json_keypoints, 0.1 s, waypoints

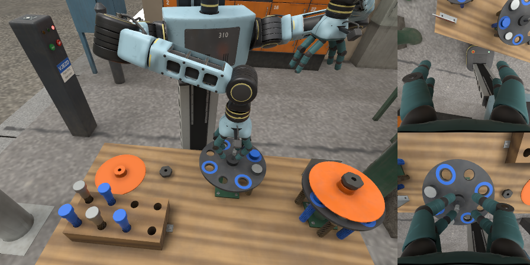R 471 -18 983, 1 1 -100, -27 -96 -1, 27, tips 18 -22 131, 19 22 131, -19 22 131, -19 -22 131. L 329 272 1162, 0 0 -100, 0 -100 0, 112, tips 19 66 131, 19 -66 131, -19 -66 131, -19 66 131. Base. Camera 845 -198 1441, -70 15 -69, 19 98 2
{"right": {"points": [470.7, -19.5, 1103.1, 477.8, 4.7, 983.3, 465.0, -41.0, 982.8], "thumb": [18.4, -22.0, 131.1], "index": [18.6, 21.6, 130.8], "middle": [-18.6, 21.6, 131.2], "ring": [-18.6, -21.8, 131.0]}, "left": {"points": [329.6, 272.6, 1281.9, 329.4, 206.4, 1162.1, 329.4, 338.1, 1161.8], "thumb": [18.6, 66.1, 131.0], "index": [18.6, -66.1, 131.1], "middle": [-18.6, -66.1, 131.1], "ring": [-18.6, 66.1, 131.0]}, "base": [0.0, 0.0, 0.000]}

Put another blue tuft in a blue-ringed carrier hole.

{"right": {"points": [491.7, -113.1, 1093.2, 501.3, -91.0, 973.2, 483.0, -135.3, 973.1], "thumb": [18.4, -22.6, 131.1], "index": [18.6, 22.0, 130.9], "middle": [-18.6, 22.8, 131.0], "ring": [-18.6, -22.1, 131.6]}, "left": {"points": [329.0, 272.6, 1282.1, 329.0, 206.6, 1162.1, 329.0, 338.3, 1162.0]}, "base": [0.5, 0.4, -0.001]}
